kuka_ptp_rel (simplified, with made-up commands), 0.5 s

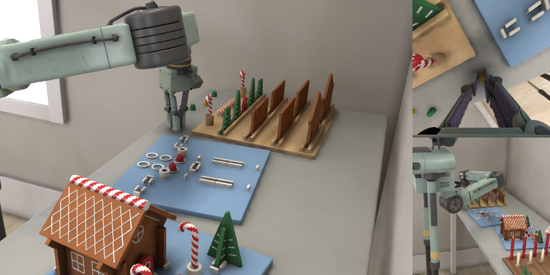R joints -15 103 -96 101 -78 81 144, 435 465 24, 0 0 -100, -48 -88 0, 14. Torso joints 618. Base. Camera 910 -547 474, -33 85 -40, 93 38 3

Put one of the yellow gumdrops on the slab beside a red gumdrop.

PTP_REL {A1 3.13, A2 2.09, A3 2.60, A4 2.32, A5 2.24, A6 1.53, A7 -1.05}
GRIP(11.6)
